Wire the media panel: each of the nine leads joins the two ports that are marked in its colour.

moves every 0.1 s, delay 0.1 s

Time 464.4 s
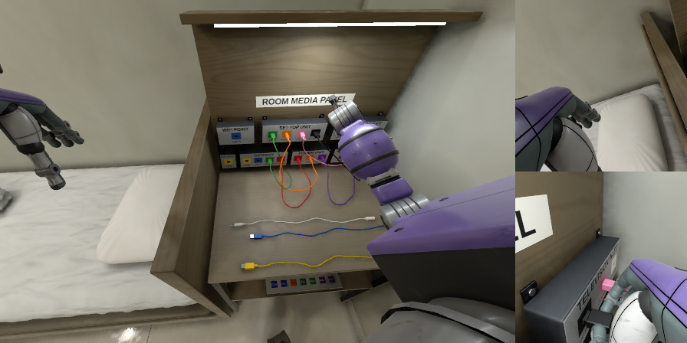C546 R584597391498584554599493514007t519532607i518562610m507545563r490543556e580584292 L419548302500600500545500411096t515512623i521394624m504394625r487393622e385538233 E473546

hold
hold
hold
hold
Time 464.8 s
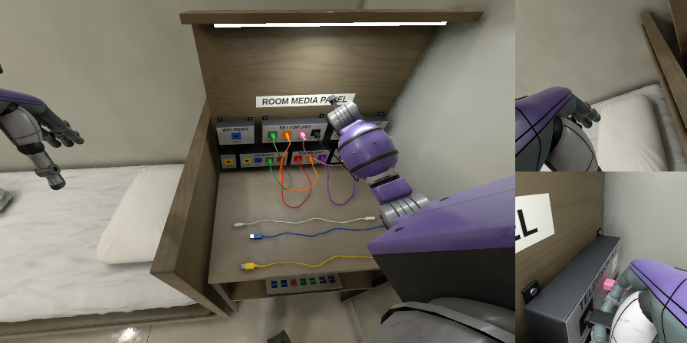C546 R584597391498584554599493514007t519532607i518562610m507545563r490543556e580584293 L419548302500600500545500411096t515512623i521394624m504394625r487393622e385538233 E473546

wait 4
Rt503528479i509465472
hold
hold
Rt502525483i508467476m500500499
R500499502t502521486i507470480m500501498r500501499
R500499501t501517489i506473484
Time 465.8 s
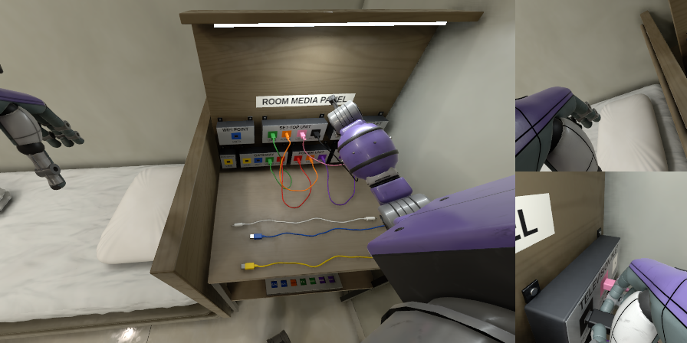C546 R584597391498584554599493514006t519532607i518562610m507545563r490543556e580584293 L419548302500600500545500411096t515512623i521394624m504394625r487393622e385538233 E473546

Rt501513492i505477487m500501498r500501498
R500500500t500509495i504481491
Rt500506496i503486493
R499500499t499505496i503488494m500499501r500500501
